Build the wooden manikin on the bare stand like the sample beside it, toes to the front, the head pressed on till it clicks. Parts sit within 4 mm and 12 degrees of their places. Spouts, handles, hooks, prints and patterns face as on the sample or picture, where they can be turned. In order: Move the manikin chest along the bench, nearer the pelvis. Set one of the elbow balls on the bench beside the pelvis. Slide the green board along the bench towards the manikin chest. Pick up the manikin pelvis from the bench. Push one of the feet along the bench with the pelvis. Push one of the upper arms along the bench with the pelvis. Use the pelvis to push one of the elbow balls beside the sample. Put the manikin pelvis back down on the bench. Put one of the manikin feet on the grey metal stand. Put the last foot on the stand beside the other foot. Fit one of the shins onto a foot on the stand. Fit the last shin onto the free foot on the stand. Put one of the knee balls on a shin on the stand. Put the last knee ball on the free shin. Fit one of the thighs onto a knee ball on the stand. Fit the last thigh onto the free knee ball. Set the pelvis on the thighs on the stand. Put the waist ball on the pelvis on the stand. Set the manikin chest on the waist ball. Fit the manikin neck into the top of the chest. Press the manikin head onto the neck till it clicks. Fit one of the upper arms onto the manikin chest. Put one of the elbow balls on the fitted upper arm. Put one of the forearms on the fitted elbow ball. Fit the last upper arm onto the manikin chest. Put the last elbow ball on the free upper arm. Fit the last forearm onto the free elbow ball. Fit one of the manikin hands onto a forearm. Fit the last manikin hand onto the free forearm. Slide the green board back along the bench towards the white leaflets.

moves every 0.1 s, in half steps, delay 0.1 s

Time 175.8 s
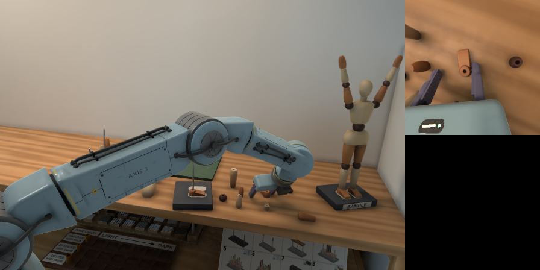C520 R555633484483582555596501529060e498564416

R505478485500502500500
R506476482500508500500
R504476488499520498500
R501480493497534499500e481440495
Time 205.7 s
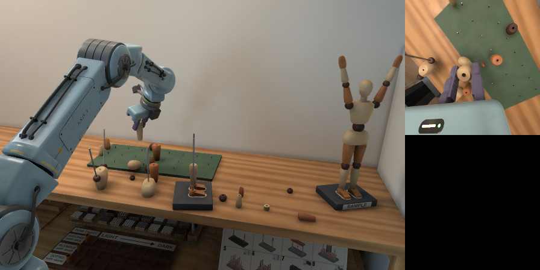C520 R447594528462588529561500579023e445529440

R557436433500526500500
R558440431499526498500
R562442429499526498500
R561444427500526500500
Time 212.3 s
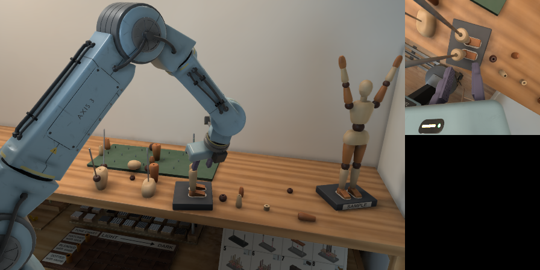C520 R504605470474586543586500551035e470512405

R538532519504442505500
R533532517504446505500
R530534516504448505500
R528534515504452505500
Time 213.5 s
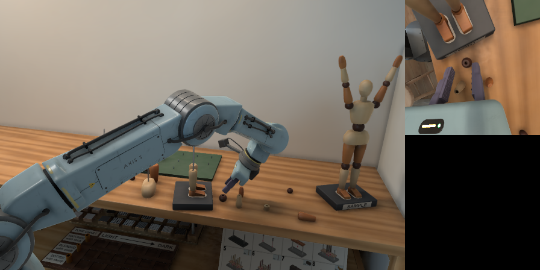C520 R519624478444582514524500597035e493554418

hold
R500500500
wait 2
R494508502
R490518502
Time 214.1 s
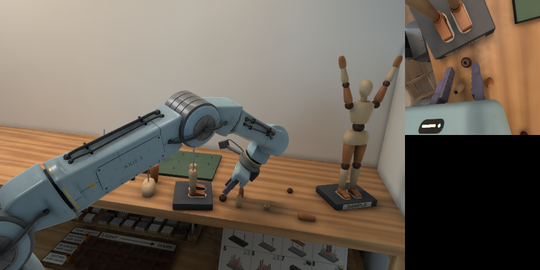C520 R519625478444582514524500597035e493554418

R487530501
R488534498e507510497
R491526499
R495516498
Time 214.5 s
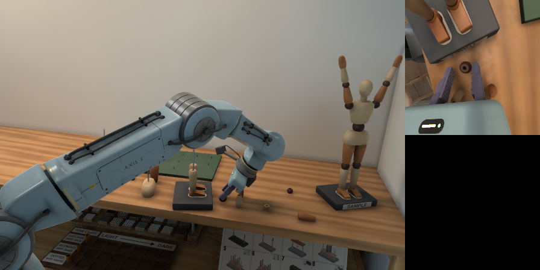C520 R517630478444582514524500597035e494555418

R497512497
R498508496
hold
R499500498
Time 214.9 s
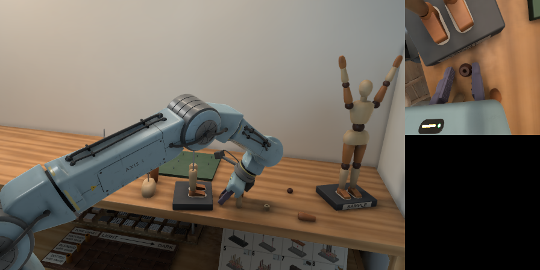C520 R516633477444582514524500597035e494556418

hold
hold
R500500500500500500484
hold
hold
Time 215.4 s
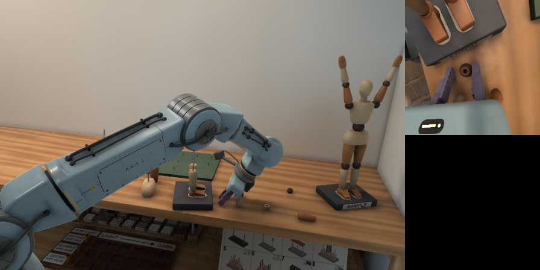C520 R516633477444582514524500597035e494556418

hold
hold
hold
R500496500500500500494
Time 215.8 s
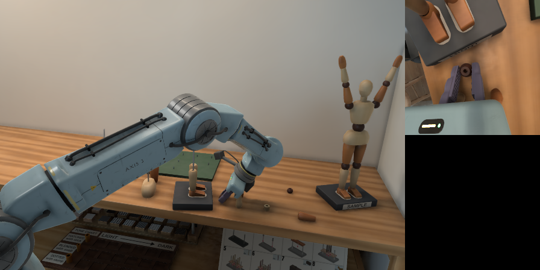C520 R516633477444582514524500597022e494556418

R500484500
R498468501
R493442499
R488418496
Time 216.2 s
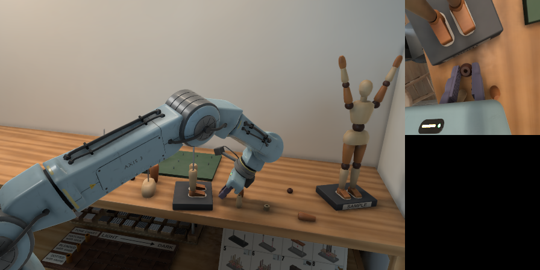C520 R516628477444582514524500597021e494553417

R481398495
R472390494
R466386492501500502500
R464386491
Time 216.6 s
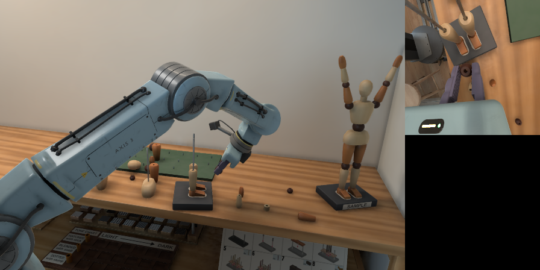C520 R511606476444582514524500597021e488539414

R462392492
R460394493500502500500
R462408492
R466428492
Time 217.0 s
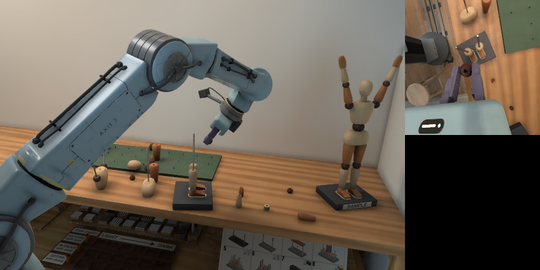C520 R502583474445582515525499597021e479523409

R474464495
R483496496
R493516499
R497520499
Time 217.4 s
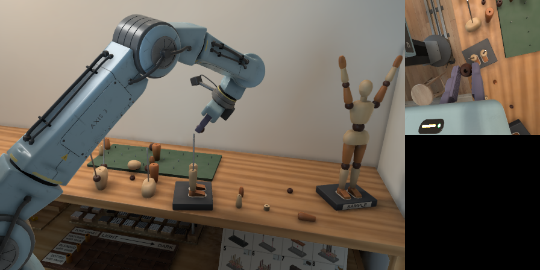C520 R497577472444582515525500597021e474516406

R498516501
R500510500
R500506500
hold
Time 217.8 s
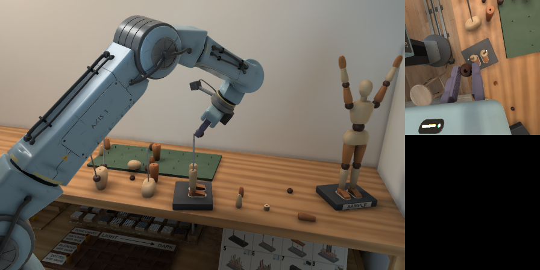C520 R497580472444582515525500597021e474517406

hold
hold
R491500504e501498497
R480500508
R482500509
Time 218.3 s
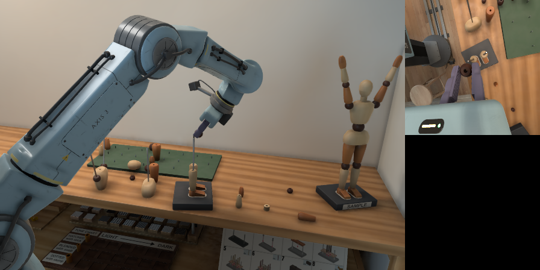C520 R495580473444582515525500597021e474517406

R488502507
R493504503
R494506502
R498508501
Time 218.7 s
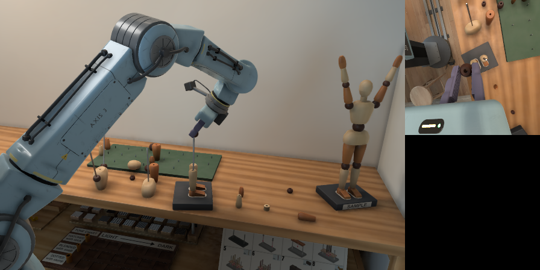C520 R493581474444582515525500597021e473516407

R500510500
R502510499
R500510500
R500508500
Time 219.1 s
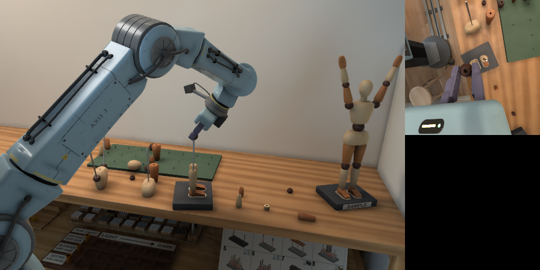C520 R493583474444582515525500597021e473516407

hold
hold
hold
R500512500
R500530500
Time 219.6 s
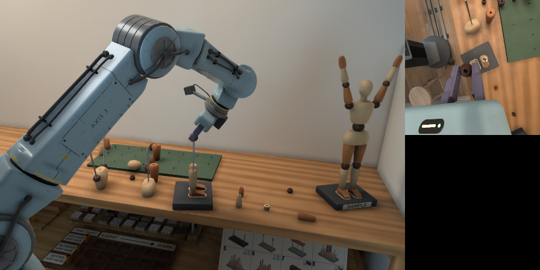C520 R493584474444582515525500597021e473517407

R500556500
R500574500
R500576500
R500566500
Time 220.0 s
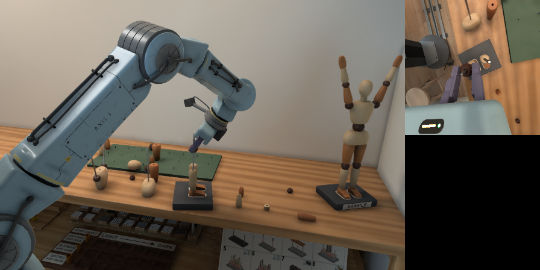C520 R493595474444582515525500597021e476520409

R500546500
R500530500
R500516500
R500510500
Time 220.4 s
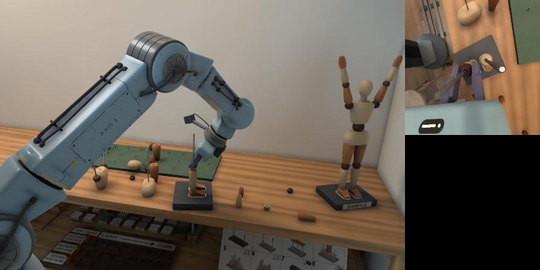C520 R493605474444582515525500597021e478524412

hold
R500502500
hold
hold
R500500500498500501513
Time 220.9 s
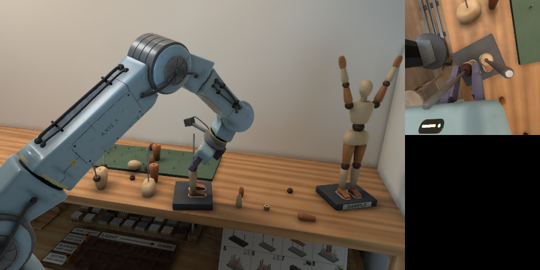C520 R493607474444582515525499597021e479525412

hold
hold
hold
R502498499
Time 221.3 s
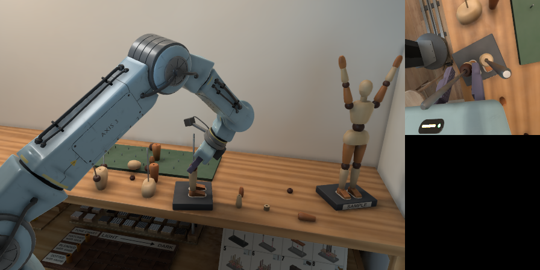C520 R493607474444582514525500597034e479525412

R508488499
R518476501
R531458502
R543444504
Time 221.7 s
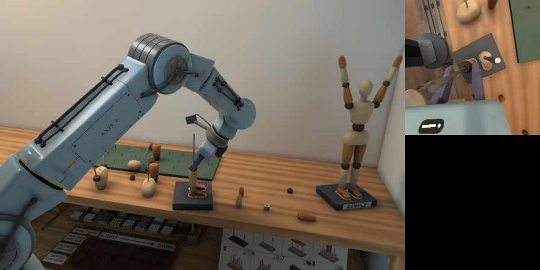C520 R495604474444582514525500597035e479525412

R546438518
R539446538
R524462559
R508480572
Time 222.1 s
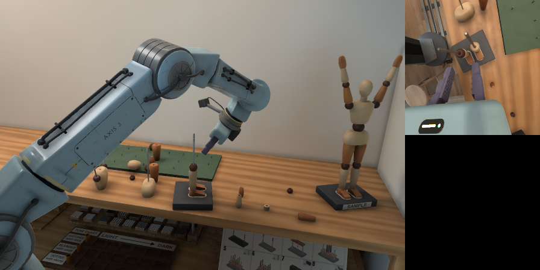C520 R504592478444582514525500597035e481528413

R488496585
R468510591
R450522590501496497500
R437530584500492496500
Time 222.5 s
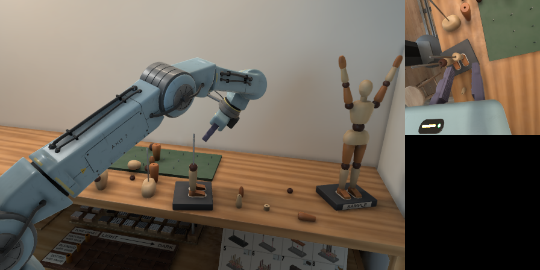C520 R502590496444582514525501597035e480542426

R427536574500488494500
R421540561499486492500
R416542552500484489500
R412544545500484489500
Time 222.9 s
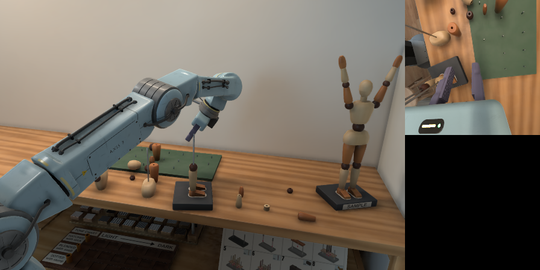C520 R487597512447584509517500599035e472551438

R410544535499484492500
R410548528499484492500e458496524
R416552522501484491500
R422554515501488493500
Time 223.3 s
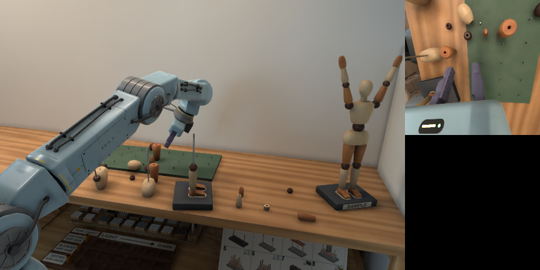C520 R468608520452588502505500600035e461551445

R443550508500492496500
R465544504
R485534500
R496524500
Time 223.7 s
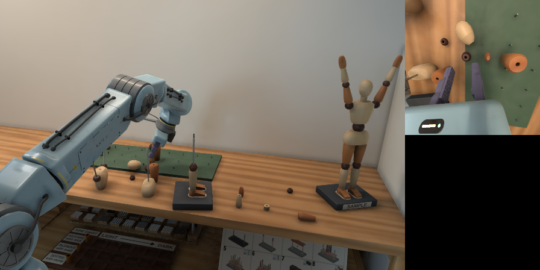C520 R455618522455589499498500600035e456551448

R500514500
R502510499
hold
hold
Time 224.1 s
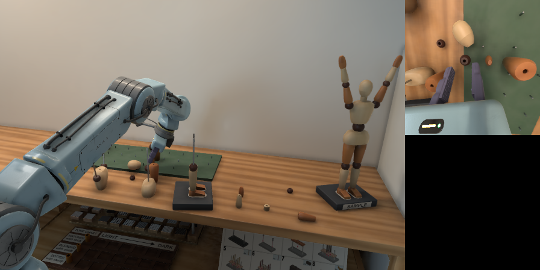C520 R454622522455589499498500600035e456553448

hold
R496510500
R491520499
R486528497
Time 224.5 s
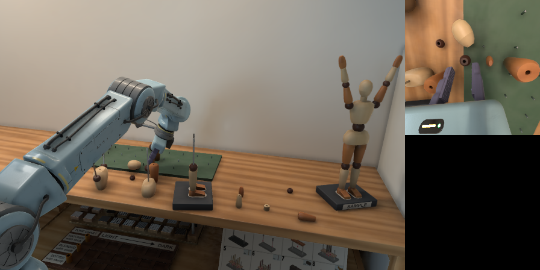C520 R454624522455589499498500600035e456553448

R488532496
R491528495
R496520495
R500508496
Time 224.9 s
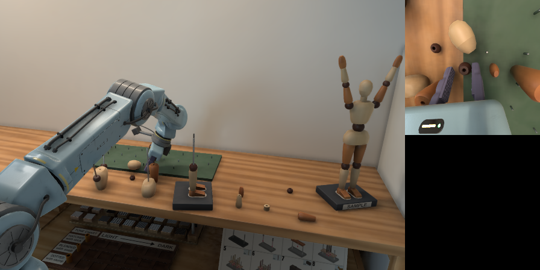C520 R452630521455589499498500600035e456554449

R500506496
hold
hold
hold
R500500500499500498484
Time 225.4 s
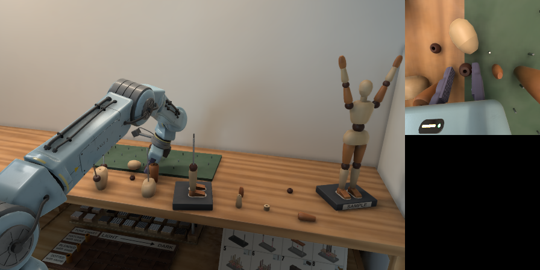C520 R452631520455589499498500600035e456554449

hold
hold
hold
hold
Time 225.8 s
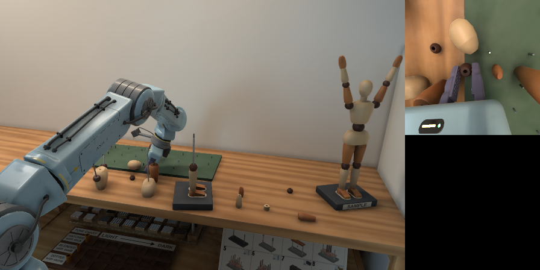C520 R452631520456590499498500600022e455554449

hold
R500496500500500500495
R500484500
R504468498
R511444491500496500500
R521422483500490500500
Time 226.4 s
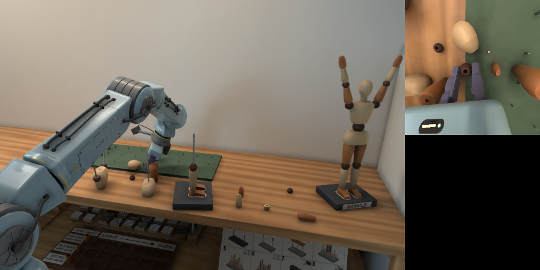C520 R452627520456590499498500600021e455552448

R535410468500478500500
R546406459500468500500
R556408451501462502500
R558412448498460501500
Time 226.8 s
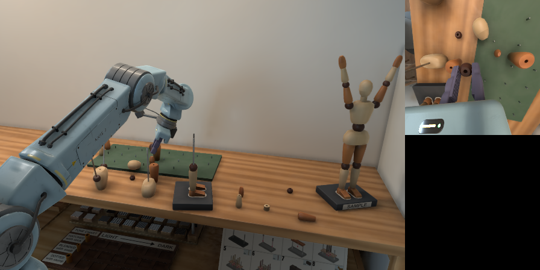C520 R459609514457590493483500599021e457543443

R561418449498460501500
R561422449498462501500
R559430450500464500500
R557436450500466500500
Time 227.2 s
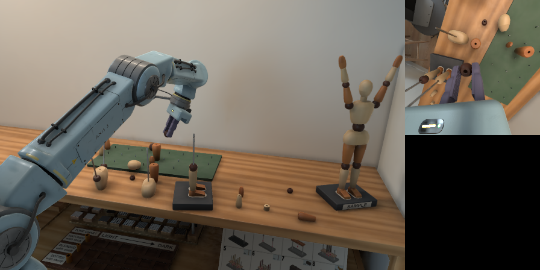C520 R472591503460590481456500590021e461538438

R554442452498468501500
R554450454498470501500
R556458453500476500500
R556470453500482500500
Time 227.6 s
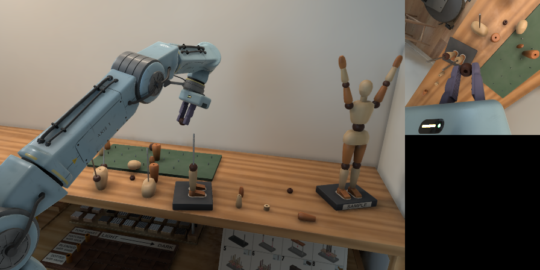C520 R484578493466590472436499577021e464536435

R544494465500488500500
R528518478
R513528488
R505524496
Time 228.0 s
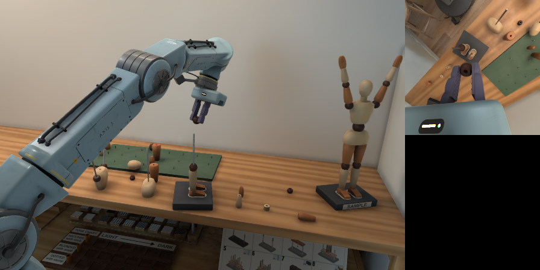C520 R493576485468590469429499571021e468534431

R501518502
R500512500
R500506500
hold
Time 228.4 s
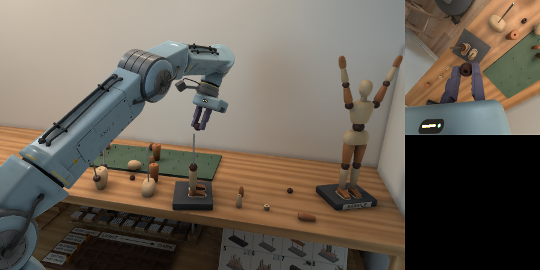C520 R494580484468590469429499570021e468534431

hold
R493500494e502490490
R485500489e502480484
R485500489498498501500e498482486
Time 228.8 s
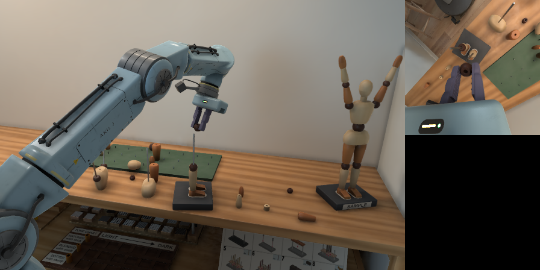C520 R493581484468590469429499571021e469533430

R489502494e497488493
R494504496
R498506496
R500508500
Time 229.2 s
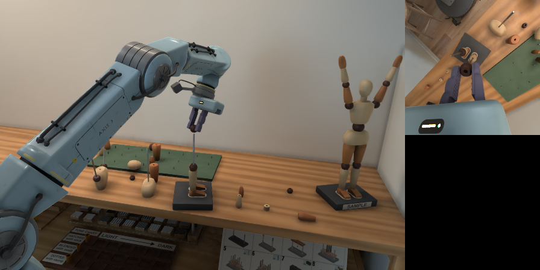C520 R491581482469589468428500570021e468530428

R500508500
R500510500
R500512500
hold
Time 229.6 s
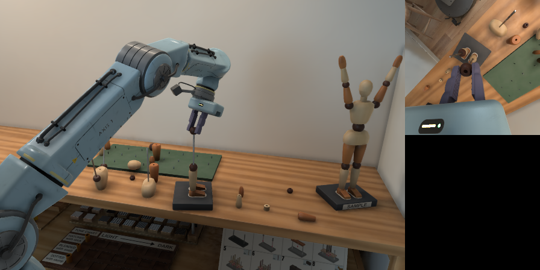C520 R491583482469589468428500570021e468530428

hold
R500500500
hold
R500502500
R500514500
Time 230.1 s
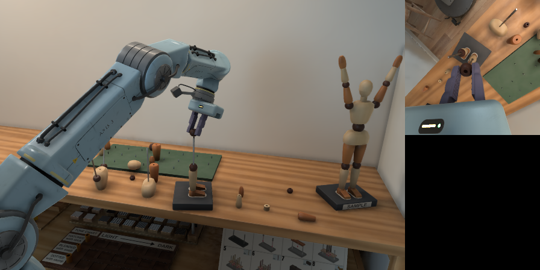C520 R491584482469589468428500570021e469531428

R500530500
R500556500
R500574500
R500576500
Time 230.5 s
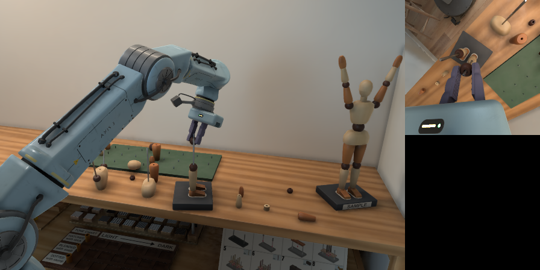C520 R491593482468589468428500570021e470532428

R500564500
R500544500
R500530500
R500516500
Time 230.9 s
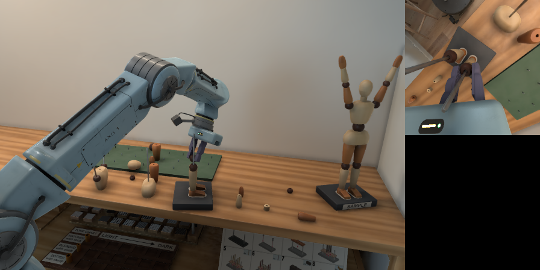C520 R491605482468589468428500570021e472536429

R500510500
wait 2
R500500500
hold
R500500500500500500522
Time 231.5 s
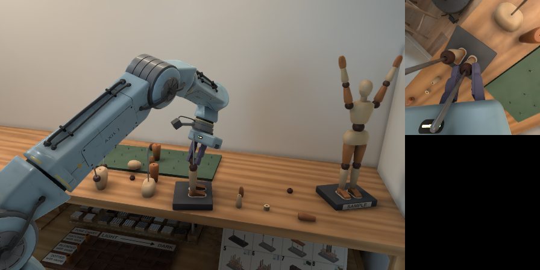C520 R491607482469589468428500570021e472537430

hold
hold
hold
hold
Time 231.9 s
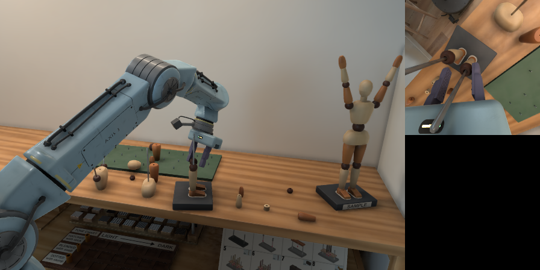C520 R491607482469589468428500570044e472537430

hold
R501500502
R506498510
R513494521
R517492530
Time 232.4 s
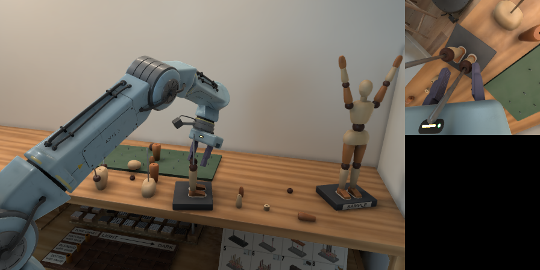C520 R492607484469589468429500570044e472538430

R515490537
R495492541502500499500
R466492542504500498500
R436494544505500496500
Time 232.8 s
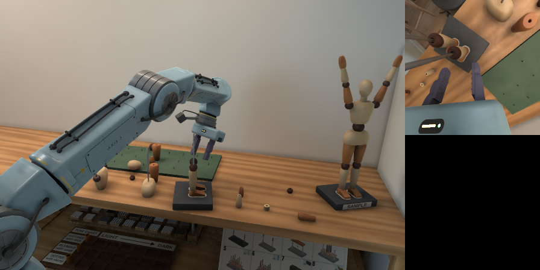C520 R492605492469590469429499570044e471546436

R417498545506500493500
R406502545506500493500
R403506542506498493500
R407516536507498495500
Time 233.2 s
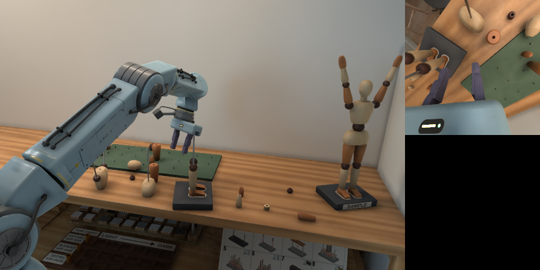C520 R474605501473592472428500570044e462543440

R417522530505500496500e470492510
R442530522503500497500
R467536514
R487530505
